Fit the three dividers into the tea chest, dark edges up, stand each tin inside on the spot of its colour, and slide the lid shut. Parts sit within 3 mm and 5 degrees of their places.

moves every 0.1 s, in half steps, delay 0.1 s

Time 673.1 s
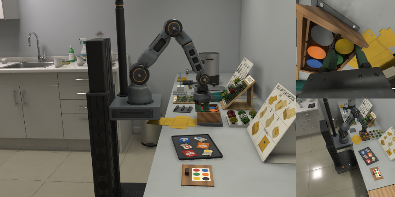C514 R578640698499600500417499445051e536517695

R490458471500494497500
R484458441500490497500
R478470416500486497500
R474484399500482497500
R471494392497482497500
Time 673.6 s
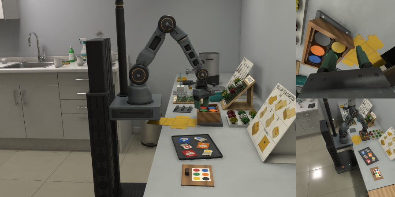C514 R575630687501600501421501439056e526510689

R470500391497484497500
R470502391497484497500
R470500388497484497500
R470500388497484497500
R468502390498486499500
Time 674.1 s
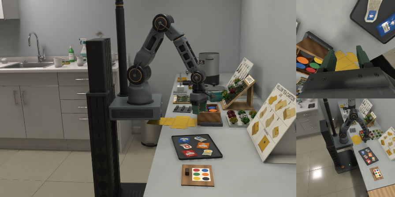C514 R567630657504600500432503427056e522509676

R471502389498486499500
R471500389497484497500
R471500389497484497500
R470500388497484497500
R470502391497486497500
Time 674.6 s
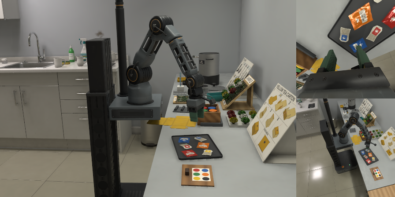C514 R560629627507600500443504418056e518512662

R471502389497486497500
R470502388497484497500
R470500388497484497500
R471500389497486497500
R471500389497486497500
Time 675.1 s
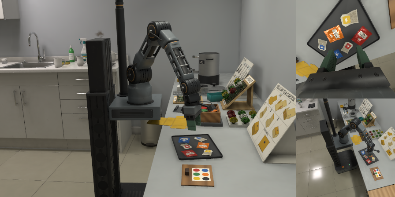C514 R552630597510600499455504411056e515519648

R471502389497484497500
R471502389497484497500
R471500389497486497500
R470502391495486496500
R471506392495484496500
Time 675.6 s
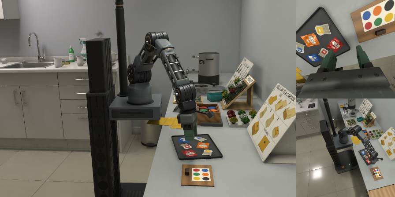C514 R545630567513599499469503405056e511532632

R473512393495484496500
R476530406495484496500
R479546421495484496500
R488552452497488497500
R495546478498492499500
